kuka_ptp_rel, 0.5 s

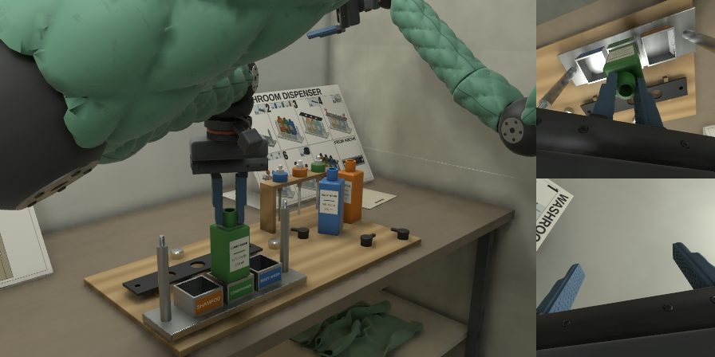R joints 33 11 11 93 66 -80 19, 937 -289 467, 60 76 -25, -18 44 88, 110. L joints 39 52 -63 117 56 -88 25, 612 247 160, 0 0 -100, 54 84 0, 21. Torso joints 945. Base. Camera 7 753 444, 69 -67 -28, -70 -72 0

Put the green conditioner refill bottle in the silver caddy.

L: PTP_REL {A1 0.22, A2 0.30, A3 0.27, A4 0.82, A5 0.35, A6 -0.47, A7 0.37}
L: GRIP(37.7)
